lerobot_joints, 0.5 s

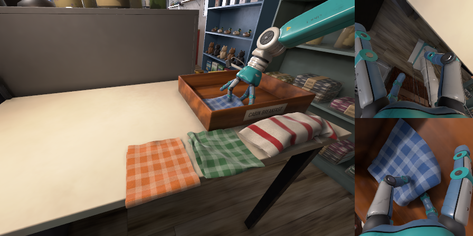R joints 49 78 -77 75 -53 53 -87, 447 -478 31, 11 42 -90, -24 -87 -44, 20, tips 0 -17 123, 89 0 114, 0 16 122, -89 0 114. L joints 106 91 -123 132 -88 59 35, 323 364 160, 1 -1 -100, 95 -32 1, 58, tips 0 35 123, 97 0 108, 0 -36 123, -96 0 108. Torso joints 526. Base. Head -31 35. Camera 151 -46 286, 69 -43 -58, -52 -85 0
{"right_j1.pos": 48.7, "right_j2.pos": 78.4, "right_j3.pos": -77.3, "right_j4.pos": 74.8, "right_j5.pos": -53.1, "right_j6.pos": 53.3, "right_j7.pos": -87.0, "right_grip.pos": 16, "right_thumb_x.pos": 0.0, "right_thumb_y.pos": -16.9, "right_thumb_z.pos": 122.7, "right_index_x.pos": 89.4, "right_index_y.pos": 0.0, "right_index_z.pos": 113.8, "right_middle_x.pos": 0.0, "right_middle_y.pos": 16.4, "right_middle_z.pos": 121.9, "right_ring_x.pos": -89.1, "right_ring_y.pos": 0.0, "right_ring_z.pos": 113.9, "left_j1.pos": 105.7, "left_j2.pos": 91.5, "left_j3.pos": -122.5, "left_j4.pos": 132.0, "left_j5.pos": -88.4, "left_j6.pos": 59.0, "left_j7.pos": 35.1, "left_grip.pos": 46, "left_thumb_x.pos": 0.0, "left_thumb_y.pos": 35.5, "left_thumb_z.pos": 122.7, "left_index_x.pos": 96.5, "left_index_y.pos": 0.0, "left_index_z.pos": 108.3, "left_middle_x.pos": 0.0, "left_middle_y.pos": -36.2, "left_middle_z.pos": 123.0, "left_ring_x.pos": -96.5, "left_ring_y.pos": 0.0, "left_ring_z.pos": 108.3, "t1.pos": 525.8, "forward.pos": 0.0, "left.pos": 0.0, "turn_left.pos": 0.0, "pan.pos": -31.5, "tilt.pos": 35.4}

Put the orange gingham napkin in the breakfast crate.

{"right_j1.pos": 50.2, "right_j2.pos": 79.1, "right_j3.pos": -78.6, "right_j4.pos": 75.4, "right_j5.pos": -55.7, "right_j6.pos": 53.9, "right_j7.pos": -84.7, "right_grip.pos": 25, "right_thumb_x.pos": 0.0, "right_thumb_y.pos": -22.4, "right_thumb_z.pos": 122.9, "right_index_x.pos": 96.1, "right_index_y.pos": 0.0, "right_index_z.pos": 108.2, "right_middle_x.pos": 0.0, "right_middle_y.pos": 22.2, "right_middle_z.pos": 123.0, "right_ring_x.pos": -96.6, "right_ring_y.pos": 0.0, "right_ring_z.pos": 108.7, "left_j1.pos": 105.7, "left_j2.pos": 91.5, "left_j3.pos": -122.5, "left_j4.pos": 132.0, "left_j5.pos": -88.4, "left_j6.pos": 59.0, "left_j7.pos": 35.0, "left_grip.pos": 46, "left_thumb_x.pos": 0.0, "left_thumb_y.pos": 35.2, "left_thumb_z.pos": 123.2, "left_index_x.pos": 95.7, "left_index_y.pos": 0.0, "left_index_z.pos": 108.7, "left_middle_x.pos": 0.0, "left_middle_y.pos": -35.9, "left_middle_z.pos": 123.0, "left_ring_x.pos": -95.6, "left_ring_y.pos": 0.0, "left_ring_z.pos": 108.8, "t1.pos": 525.8, "forward.pos": 0.0, "left.pos": 0.0, "turn_left.pos": 0.0, "pan.pos": -31.5, "tilt.pos": 35.4}
